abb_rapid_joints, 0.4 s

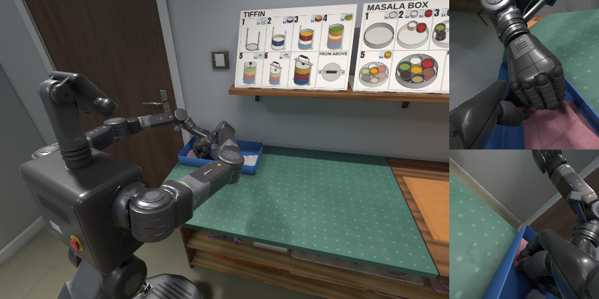R joints 82 5 -79 43 122 -69 -83, 572 73 819, 1 23 -97, -30 93 22, 0, tips 11 38 125, 21 47 124, 3 50 127, -13 47 121, -28 49 109. L joints 86 23 -86 49 -60 57 125, 647 88 819, -3 -14 -99, -36 93 -12, 0, tips 10 -39 125, 17 -52 126, 4 -52 125, -12 -47 121, -28 -57 108. Torso joints 217. Base. Camera -172 -583 1509, 69 47 -55, 52 -85 -7
T_ROB_R: MoveAbsJ [82.4,5.1,-79.1,43.2,121.5,-69.0,-82.6], vmax, fine, tool0;
T_ROB_R: g_MoveTo 0.0;
T_ROB_R: Set_thumb [10.7,37.8,124.5];
T_ROB_R: Set_index [21.4,46.6,124.4];
T_ROB_R: Set_middle [3.1,49.9,126.7];
T_ROB_R: Set_ring [-12.7,47.0,121.2];
T_ROB_R: Set_little [-28.0,48.9,109.3];
T_ROB_L: MoveAbsJ [86.2,22.9,-86.1,49.3,-59.8,56.5,125.3], vmax, fine, tool0;
T_ROB_L: g_MoveTo 0.0;
T_ROB_L: Set_thumb [10.4,-38.7,124.7];
T_ROB_L: Set_index [16.9,-51.9,125.8];
T_ROB_L: Set_middle [3.6,-51.7,125.2];
T_ROB_L: Set_ring [-12.3,-46.9,121.4];
T_ROB_L: Set_little [-27.8,-57.0,108.5];
Set_torso [217.4];
Set_base [0.0,0.0,0.0];

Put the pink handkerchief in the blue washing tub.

T_ROB_R: MoveAbsJ [82.0,3.5,-79.1,41.3,121.3,-69.2,-83.5], vmax, fine, tool0;
T_ROB_R: Set_thumb [16.1,50.9,120.5];
T_ROB_R: Set_index [20.3,41.1,122.2];
T_ROB_R: Set_middle [4.2,43.2,123.6];
T_ROB_R: Set_ring [-12.7,46.8,121.1];
T_ROB_R: Set_little [-28.0,48.8,109.3];
T_ROB_L: MoveAbsJ [85.6,23.7,-86.0,49.5,-59.6,56.6,125.1], vmax, fine, tool0;
T_ROB_L: Set_thumb [17.7,-64.2,114.2];
T_ROB_L: Set_index [19.9,-35.3,119.1];
T_ROB_L: Set_middle [4.4,-45.2,121.7];
T_ROB_L: Set_ring [-12.2,-47.7,122.0];
T_ROB_L: Set_little [-27.7,-57.0,108.4];
Set_base [0.1,0.0,0.0];
